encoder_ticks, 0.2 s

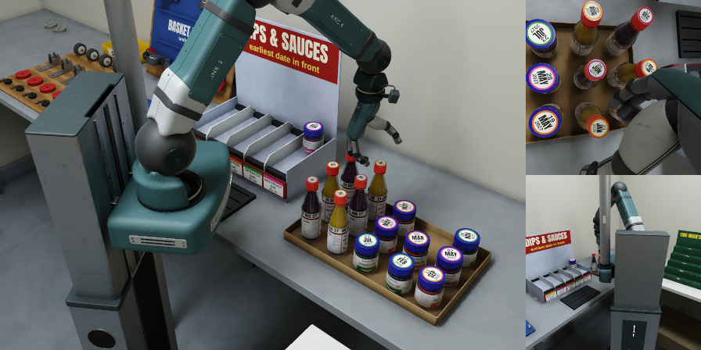R joints -38 29 103 47 -153, 479 291 217, 59 11 -80, -78 -15 -60, 73, tips 15 3 124, 24 91 125, 6 91 125. Torso joints 742. Base. Camera 390 -868 963, -14 80 -58, 99 15 -3
1616,2381,3222,2587,309,73,15,3,124,24,91,125,6,91,125,742,0,0,2048

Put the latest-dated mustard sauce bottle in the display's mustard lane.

1615,2386,3224,2581,311,69,15,6,124,24,88,125,6,85,125,742,0,0,2048
